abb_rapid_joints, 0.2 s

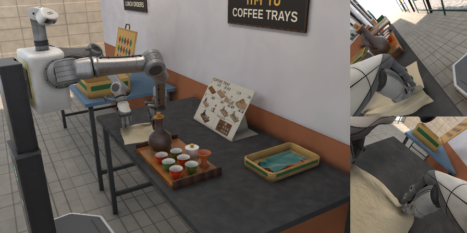R joints 88 34 -128 86 12 12 73, 616 -7 57, 1 1 -100, 13 99 1, 0, tips 17 41 135, 26 55 136, 10 55 136, -11 46 60. L joints 76 44 -108 102 -69 20 130, 443 17 56, 0 -1 -100, 14 99 -1, 0, tips 18 -44 134, 26 -57 135, 7 -56 135, -11 -46 60. Torso joints 783. Base. Camera -309 -1731 828, 50 79 -36, 84 -55 -4
T_ROB_R: MoveAbsJ [88.4,34.1,-127.9,86.0,11.6,12.1,72.6], vmax, fine, tool0;
T_ROB_R: g_MoveTo 0.0;
T_ROB_R: Set_thumb [16.9,41.1,135.1];
T_ROB_R: Set_index [25.9,54.8,135.8];
T_ROB_R: Set_middle [9.5,55.4,136.0];
T_ROB_R: Set_ring [-10.7,46.2,60.0];
T_ROB_L: MoveAbsJ [76.3,44.0,-108.4,101.6,-68.7,19.9,129.9], vmax, fine, tool0;
T_ROB_L: g_MoveTo 0.0;
T_ROB_L: Set_thumb [17.5,-44.0,133.7];
T_ROB_L: Set_index [25.6,-56.7,135.2];
T_ROB_L: Set_middle [6.6,-55.8,134.5];
T_ROB_L: Set_ring [-10.7,-46.4,59.9];
Set_torso [783.4];
Set_base [0.0,0.0,0.0];

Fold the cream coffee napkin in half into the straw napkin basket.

T_ROB_R: MoveAbsJ [89.2,34.3,-128.2,86.4,11.7,12.4,72.9], vmax, fine, tool0;
T_ROB_R: Set_thumb [19.9,65.0,126.1];
T_ROB_R: Set_index [22.5,43.2,130.9];
T_ROB_R: Set_middle [6.1,44.0,130.0];
T_ROB_R: Set_ring [-10.7,45.4,60.6];
T_ROB_L: MoveAbsJ [77.0,44.2,-108.4,102.1,-68.5,20.1,130.5], vmax, fine, tool0;
T_ROB_L: Set_thumb [19.1,-62.0,126.2];
T_ROB_L: Set_index [22.9,-47.4,131.1];
T_ROB_L: Set_middle [5.6,-47.6,130.1];
T_ROB_L: Set_ring [-10.7,-45.6,60.4];
Set_base [-0.1,0.1,0.0];
